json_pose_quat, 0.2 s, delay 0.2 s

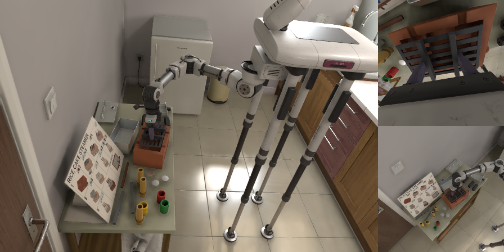R 711 122 144, -9 7 -99, -17 -98 -6, 74. Base. Camera 712 1255 1113, -12 -77 -62, -99 6 12
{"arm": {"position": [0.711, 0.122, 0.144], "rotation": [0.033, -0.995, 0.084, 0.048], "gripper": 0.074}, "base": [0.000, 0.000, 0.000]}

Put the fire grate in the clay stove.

{"arm": {"position": [0.713, 0.120, 0.136], "rotation": [0.033, -0.995, 0.084, 0.044], "gripper": 0.068}}
